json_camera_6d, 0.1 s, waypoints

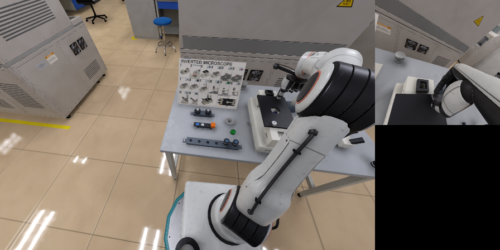R 546 -179 812, 0 60 80, 60 -64 48, 8, tips 18 45 177, 24 86 178, 9 63 108, -13 57 96, -30 57 86. Base. Camera 1435, 0 -60 -80
{"arm": {"position": [0.546, -0.179, 0.812], "rotation": [-0.799, -0.485, 0.355, 0.601, -0.640, 0.478], "gripper": 0.008, "thumb": [0.018, 0.045, 0.177], "index": [0.024, 0.086, 0.178], "middle": [0.009, 0.063, 0.108], "ring": [-0.013, 0.057, 0.096], "little": [-0.030, 0.057, 0.086]}, "base": [0.000, 0.000, 0.000]}

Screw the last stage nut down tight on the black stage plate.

{"arm": {"position": [0.547, -0.180, 0.812], "rotation": [-0.794, -0.486, 0.365, 0.608, -0.640, 0.470], "gripper": 0.008, "thumb": [0.023, 0.044, 0.177], "index": [0.022, 0.087, 0.178], "middle": [0.008, 0.063, 0.107], "ring": [-0.013, 0.057, 0.096], "little": [-0.030, 0.057, 0.086]}, "base": [0.000, -0.001, 0.000]}
